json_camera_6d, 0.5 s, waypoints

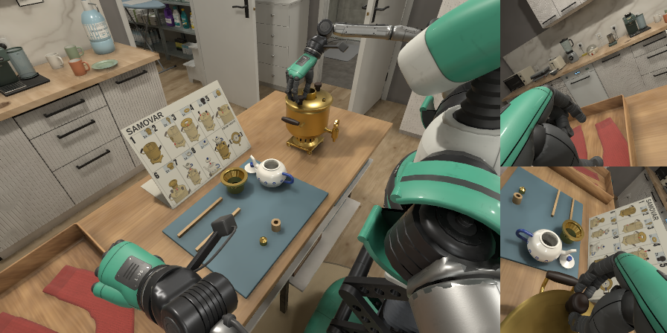R 176 -245 971, 7 76 65, -84 40 -38, 25, tips 15 28 125, 23 67 126, 6 69 125, -9 40 66, -21 39 60. L -191 171 465, -28 43 86, 86 51 3, 32, tips 16 -14 124, 15 -79 126, 6 -44 74, -10 -40 66, -21 -39 60. Base. Camera 699, -6 -76 -65
{"right": {"position": [0.176, -0.245, 0.971], "rotation": [0.545, 0.516, -0.661, -0.836, 0.399, -0.377], "gripper": 0.025, "thumb": [0.015, 0.028, 0.125], "index": [0.023, 0.067, 0.126], "middle": [0.006, 0.069, 0.125], "ring": [-0.009, 0.040, 0.066], "little": [-0.021, 0.039, 0.060]}, "left": {"position": [-0.191, 0.171, 0.465], "rotation": [0.422, -0.748, 0.511, 0.862, 0.507, 0.030], "gripper": 0.032, "thumb": [0.016, -0.014, 0.124], "index": [0.015, -0.079, 0.126], "middle": [0.006, -0.044, 0.074], "ring": [-0.010, -0.040, 0.066], "little": [-0.021, -0.039, 0.060]}, "base": [0.000, 0.000, 0.000]}

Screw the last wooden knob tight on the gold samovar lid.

{"right": {"position": [0.177, -0.244, 0.971], "rotation": [0.233, 0.616, -0.753, -0.970, 0.207, -0.130], "gripper": 0.005, "thumb": [0.016, 0.042, 0.120], "index": [0.023, 0.058, 0.124], "middle": [0.006, 0.060, 0.123], "ring": [-0.010, 0.040, 0.061], "little": [-0.020, 0.039, 0.056]}, "left": {"position": [-0.190, 0.171, 0.465], "rotation": [0.423, -0.749, 0.511, 0.862, 0.507, 0.030], "gripper": 0.032, "thumb": [0.016, -0.014, 0.124], "index": [0.015, -0.079, 0.126], "middle": [0.006, -0.044, 0.074], "ring": [-0.010, -0.040, 0.065], "little": [-0.021, -0.039, 0.059]}, "base": [0.000, 0.000, 0.000]}
